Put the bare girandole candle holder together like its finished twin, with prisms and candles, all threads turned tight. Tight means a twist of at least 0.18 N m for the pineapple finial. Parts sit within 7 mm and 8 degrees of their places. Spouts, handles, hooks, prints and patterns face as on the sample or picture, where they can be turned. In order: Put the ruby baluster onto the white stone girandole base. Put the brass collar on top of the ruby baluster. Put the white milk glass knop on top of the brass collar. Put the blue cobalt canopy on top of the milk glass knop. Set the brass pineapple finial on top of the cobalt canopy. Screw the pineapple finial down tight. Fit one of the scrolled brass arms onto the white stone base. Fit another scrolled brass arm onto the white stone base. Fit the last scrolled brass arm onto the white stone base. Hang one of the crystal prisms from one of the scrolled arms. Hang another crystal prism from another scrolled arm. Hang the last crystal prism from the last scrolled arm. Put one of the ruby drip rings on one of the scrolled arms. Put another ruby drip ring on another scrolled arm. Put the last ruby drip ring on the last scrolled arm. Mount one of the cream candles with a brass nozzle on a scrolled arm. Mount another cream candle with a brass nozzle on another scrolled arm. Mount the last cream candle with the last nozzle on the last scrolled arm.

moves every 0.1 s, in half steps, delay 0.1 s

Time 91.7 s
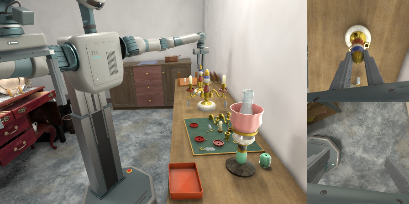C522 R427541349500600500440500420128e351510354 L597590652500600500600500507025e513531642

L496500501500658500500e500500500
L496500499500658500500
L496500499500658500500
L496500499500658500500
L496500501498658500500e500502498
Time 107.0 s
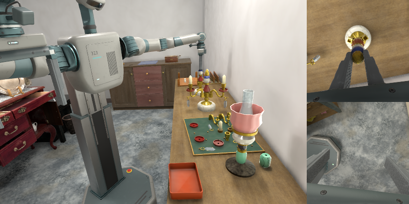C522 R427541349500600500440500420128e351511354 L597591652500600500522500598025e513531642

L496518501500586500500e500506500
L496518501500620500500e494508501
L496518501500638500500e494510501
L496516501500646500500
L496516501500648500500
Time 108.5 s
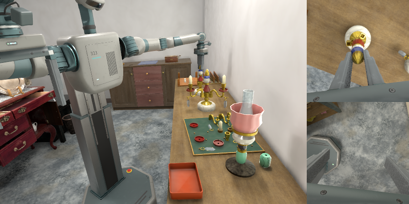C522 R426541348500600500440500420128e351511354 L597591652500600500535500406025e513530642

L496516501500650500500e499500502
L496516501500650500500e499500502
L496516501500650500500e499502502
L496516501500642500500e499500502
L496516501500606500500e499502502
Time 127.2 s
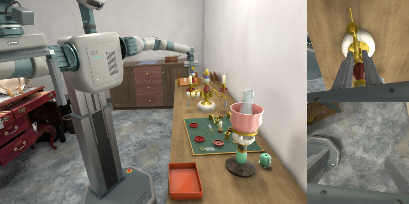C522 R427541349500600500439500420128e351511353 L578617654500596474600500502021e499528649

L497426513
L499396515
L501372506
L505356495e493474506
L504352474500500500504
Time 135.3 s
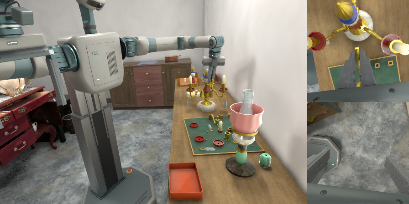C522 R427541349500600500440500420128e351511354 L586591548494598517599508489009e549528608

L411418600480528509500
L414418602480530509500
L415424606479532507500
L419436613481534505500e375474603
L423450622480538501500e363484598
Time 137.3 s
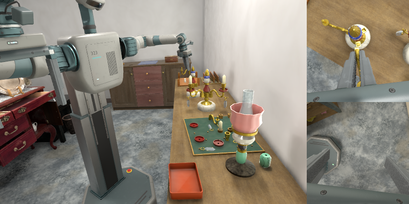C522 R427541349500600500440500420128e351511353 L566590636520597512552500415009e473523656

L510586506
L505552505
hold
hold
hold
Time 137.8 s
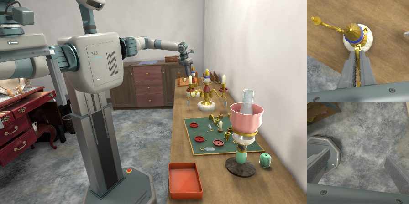C522 R427541349500600500440500420128e351511354 L568605637520597513552500415009e475525656

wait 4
L496498499
hold
hold
hold
L498514499500502500500
L500528498
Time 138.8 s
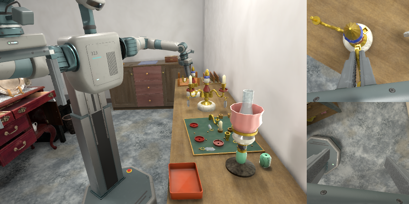C522 R427541349500600500440500420128e351511354 L568605636520597513552500415009e475525656

L500538500
L500536500
L499534502500500498500e502510500
L498532500e500512500
L496532501e502512500
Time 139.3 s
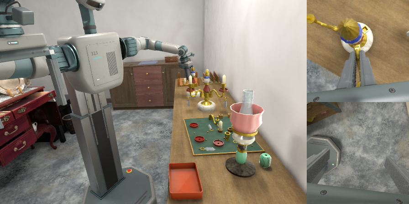C522 R427541349500600500440500420128e351511354 L568612636521597513552500414009e477526655

L498530500e504508499
L498522500e504504499
Le504502499
hold
hold
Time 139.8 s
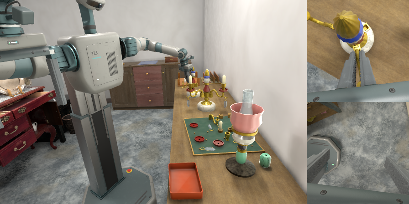C522 R427541349500600500440500420128e351511353 L568617636521597513552500414009e477527655

hold
hold
L498500500500500500512
hold
hold
L498498500
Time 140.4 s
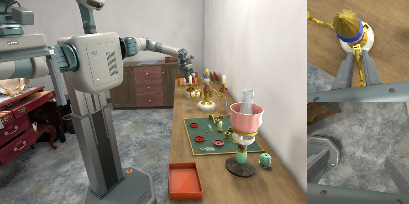C522 R427541349500600500440500420128e351511354 L568617636521597513552500414021e477527655

L496484499
L491460496
L486430487500502502500e481486505
L486406475499508502500e483482504
L492402451497518505500e504484499
L501414419496530509500e530488495
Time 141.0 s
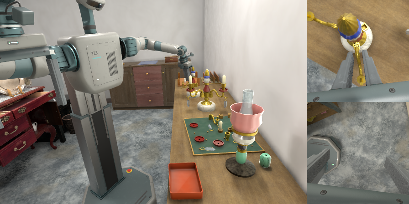C522 R427541349500600500440500420128e351511353 L567609635521597512551500414021e475526656

L507430393495542514500
L511444378496548516500
L512448373496552516504
L511450371496552516500
L510450372496552516500e594498473
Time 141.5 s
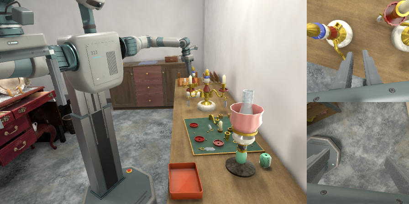C522 R427541349500600500440500420128e351510354 L568595616516599505528501404025e484523654

L510450372498552517500
L510450374500552516500
L512448373500552516500
L512450373502552516500
L510450376502552516500
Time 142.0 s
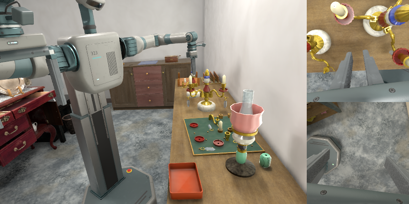C522 R427541349500600500440500420128e351511354 L571587594507600500497501400025e503522647

L510454376504552516500
L510462376504552516500
L510484376506552515500
L511514378508552515500
L511548380508550515500
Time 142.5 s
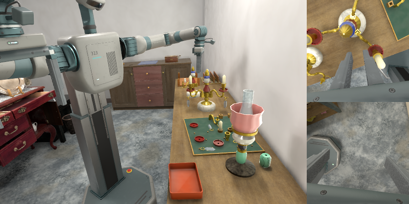C522 R427541349500600500440500420128e351511354 L574578570497600502463501407025e526521633

L512574382510550514500
L512590384509548512500e597518385
L513596386509548510500
L513598387511548510500
L513598387510550508500
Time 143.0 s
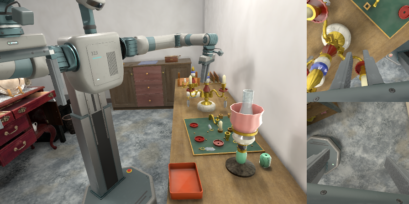C522 R427541349500600500440500420128e351511354 L577591545488599512432500427025e546524613

L513600387512550507500
L515600387512550507500
L516598389512548507500
L517594393512546505500e544542351
L514584406511540503500
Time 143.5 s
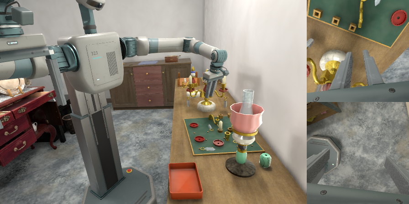C522 R427541349500600500440500420128e350511354 L580610523488596524412500453025e559532586

L510566425509532502500
L506544451506522501500
L504524474502514500500
L501510489
hold
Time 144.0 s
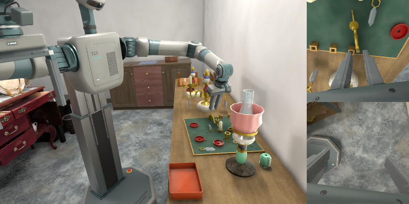C522 R427541348500600500440500420128e350511354 L582623509491594532404500472025e564538566

hold
hold
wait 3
L501498504
hold
hold
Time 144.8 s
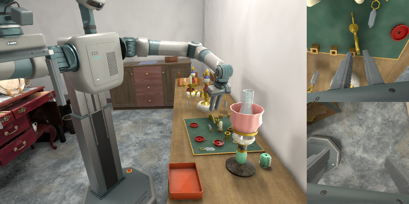C522 R427541348500600500440500420128e350511354 L583623508492594532404501473025e564538566

hold
hold
L496520509500498500500
L494542518
L492564525
L492572527
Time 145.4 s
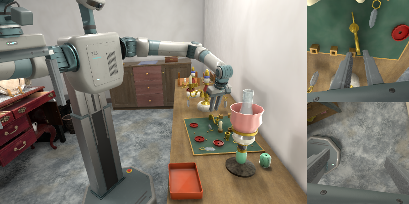C522 R427541348500600500440500420128e350511354 L583625509492594532404501473025e564539566

L494564524
L495548520
L495528512
L496514507
hold
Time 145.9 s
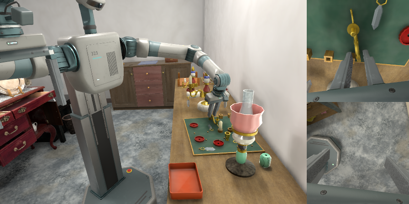C522 R427541348500600500440500420128e350511354 L582637513491594532404500472025e562544568

hold
hold
L500498500500500500475
hold
hold
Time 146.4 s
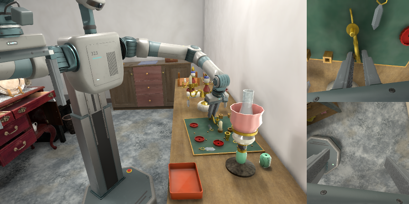C522 R427541348500600500440500420128e350511354 L581638513491594532404500472008e562545568

L499498502
L499498502
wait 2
L499472502
L499444504
L498410523498498500500e501452537
L496392548498498500500
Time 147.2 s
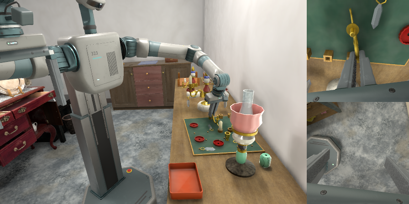C522 R427541348500600500440500420128e350511354 L581635513491594532404501472009e562543569

L491386579496494499500
L487388598493492498500
L480392610491490498500
L476394613489488499500
L473396614487488499500
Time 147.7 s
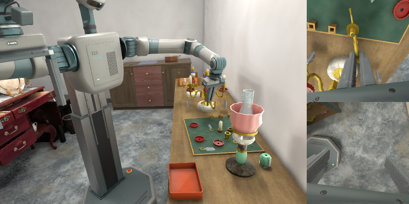C522 R427541349500600500440500420128e350511354 L580614526492596528405501469009e559533587

L468396613485486498500
L466396613485484498500
L464398614485484498500
L462400614485482498500
L463404616485480498500
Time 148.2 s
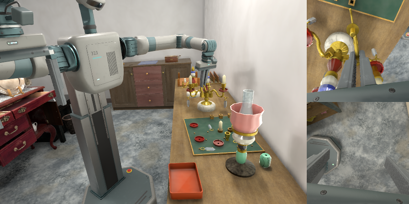C522 R427541349500600500440500420128e350511354 L574595548492598518408499461009e545525613

L462416623483478498500
L462428631483476498500
L464446639484474500500e373498604
L470458644484472502500e372504591
L479468647486470503500e383508576
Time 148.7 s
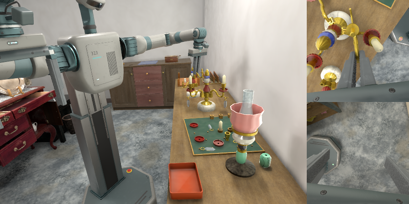C522 R427541349500600500440500420128e351511354 L568579572492599506415496448009e523521636

L490472651489468505500e395510559
L503478652495466505500
L517482652499464506500e441488527
L535486650506464507500e472468511
L553486648512466507500e501454498
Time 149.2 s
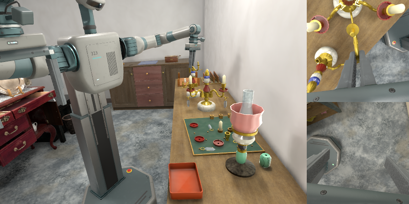C522 R427541349500600500440500420128e351511354 L566574600488599496428489432009e503522647

L572488641518468508500e538458480
L588492631525470508500
L599514616527472510500
L598540597529476509500
L579580569524482506500
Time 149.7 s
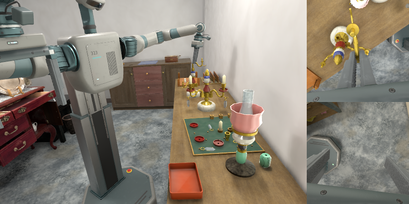C522 R427541349500600500440500420128e351511354 L579573627482598503445492417009e509516644

L554614542
L524634523
L503636514
L492616508
L487588507
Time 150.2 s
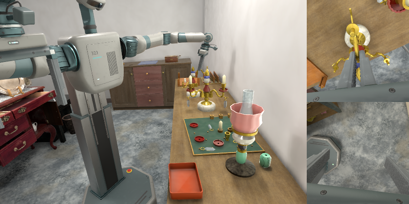C522 R427541349500600500440500420128e351511354 L590590636478597511452499412009e520519638

L489554505
L492526502
hold
hold
hold
